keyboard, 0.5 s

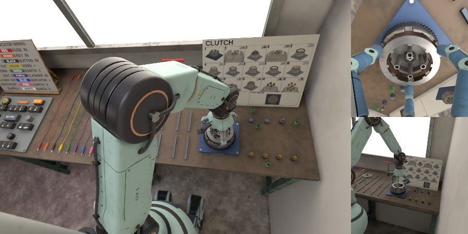R 52 729 320, 0 100 0, -7 0 100, 102, tips 0 -58 147, 51 30 147, -52 29 146. Base. Camera 810, -16 87 47, 98 18 0

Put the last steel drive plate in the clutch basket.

> a1 f3 q1 x15
